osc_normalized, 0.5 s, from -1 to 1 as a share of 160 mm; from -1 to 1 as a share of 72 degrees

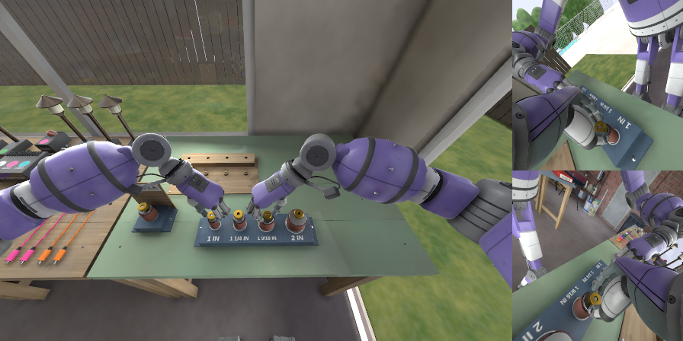R 377 -30 96, 0 1 -100, -25 97 1, 25, tips 14 26 124, 24 66 124, 6 66 124, -11 43 56. L 377 123 95, 0 -1 -100, 32 95 0, 23, tips 19 -28 124, 23 -65 125, 6 -67 125, -10 -43 55. Base. Head 0 48. Camera 151 0 528, 67 0 -74, 0 -100 0

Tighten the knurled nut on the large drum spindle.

[0.000, 0.000, 0.000, 0.000, 0.000, 0.000, 0.41, 0.003, -0.006, 0.000, 0.000, 0.009, 0.006, 0.000, 0.014, 0.007, 0.007, -0.020, 0.046, 0.003, 0.004, 0.002, 0.005, 0.000, 0.187, 0.52, 0.000, 0.000, 0.000, 0.000, 0.000, 0.000, 0.000, 0.000, 0.000, 0.000, 0.000, 0.000, 0.000, 0.000, 0.000, 0.000, 0.000]
